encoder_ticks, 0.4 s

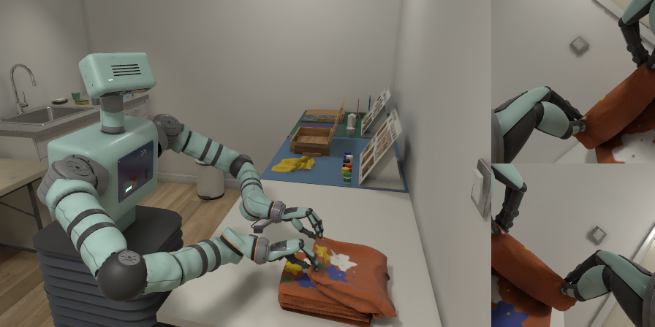R joints 68 49 -75 103 2 -71 126, 637 -109 136, 71 15 -69, 70 1 72, 1, tips 14 30 105, 18 43 106, 3 43 107. L joints 61 33 -63 96 0 -77 114, 636 37 135, 72 -12 -69, -69 -1 -72, 0, tips 14 -29 105, 18 -42 106, 3 -40 106. Torso joints 226. Base. Camera 709 -875 690, -27 89 -35, 96 28 -3
2817,2608,1194,3216,2066,1235,3481,1,14,30,105,18,43,106,3,43,107,2746,2425,1326,3145,2048,1173,3346,0,14,-29,105,18,-42,106,3,-40,106,226,0,0,2048

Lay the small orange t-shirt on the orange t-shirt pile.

2769,2604,1182,3251,2004,1185,3522,0,17,62,89,16,21,94,4,32,99,2695,2419,1313,3177,1981,1147,3376,0,17,-61,89,15,-22,94,5,-28,99,226,0,0,2048
